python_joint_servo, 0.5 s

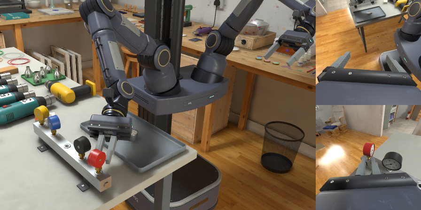R joints 80 33 43 100 13 -31 133, 476 -669 77, 68 -63 -38, -68 -73 0, 17. L joints -5 25 0 86 29 78 70, 462 64 215, -14 -74 -66, -96 27 -11, 110. Torso joints 409. Camera 1061 -972 545, -70 56 -44, 61 79 5
right.servo_j([1.402, 0.584, 0.748, 1.743, 0.233, -0.537, 2.314])
right.gripper.move(0.017)
left.servo_j([-0.095, 0.429, 0.004, 1.492, 0.513, 1.354, 1.221])
left.gripper.move(0.110)
torso.move(0.409)

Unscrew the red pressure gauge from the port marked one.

right.servo_j([0.941, 0.713, 0.594, 1.565, 0.924, -1.201, 2.098])
